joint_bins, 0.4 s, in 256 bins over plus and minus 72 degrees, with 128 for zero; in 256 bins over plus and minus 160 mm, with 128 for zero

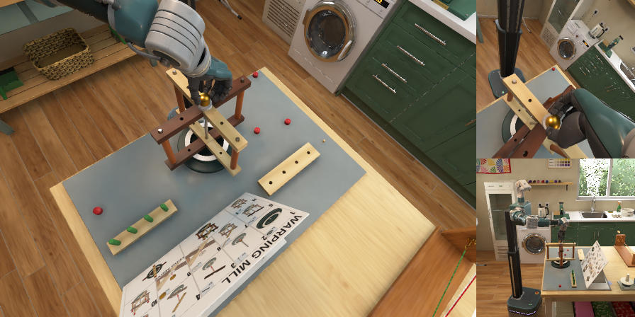R joints 95 43 -102 92 119 -74 -79, 503 -117 273, 9 -15 -98, -51 84 -18, 23, tips 15 27 124, 21 65 125, 4 66 125, -12 61 122, -27 64 110. Torso joints 899. Base. Camera 861 -227 726, -35 24 -91, 41 91 9

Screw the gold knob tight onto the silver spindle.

138 139 116 149 104 163 215 23 128 130 127 128 128 128 128 128 128 128 128 128 128 128 128 128 128 128 128
